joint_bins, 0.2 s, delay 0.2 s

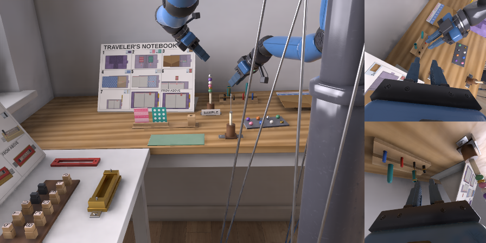R joints 12 -5 89 24 -46 -35, 541 -252 106, 68 14 -72, -21 98 0, 22. L joints -21 42 43 42 -81 89, 591 -134 224, -15 -65 -75, -96 27 -3, 30. Torso joints 817. Base. Camera -484 621 495, 79 -47 -39, -53 -85 -5

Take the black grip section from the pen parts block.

124 136 111 127 139 131 61 128 128 127 128 128 128 80 128 128 128 128
